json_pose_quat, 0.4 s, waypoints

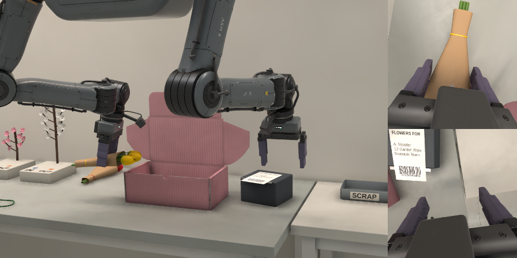R 305 -289 153, 20 0 -98, 1 -100 0, 94. L 268 247 135, -4 20 -98, 98 21 0, 72. Base. Camera -1055 -613 486, 91 39 -17, 39 -92 -3
{"right": {"position": [0.305, -0.289, 0.153], "rotation": [0.000, -0.995, -0.003, -0.103], "gripper": 0.094}, "left": {"position": [0.268, 0.247, 0.135], "rotation": [0.077, -0.624, -0.775, -0.065], "gripper": 0.072}, "base": [0.000, 0.000, 0.000]}

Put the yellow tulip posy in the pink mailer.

{"right": {"position": [0.305, -0.289, 0.154]}, "left": {"position": [0.337, 0.096, 0.141], "rotation": [0.091, -0.684, -0.718, -0.090], "gripper": 0.070}}
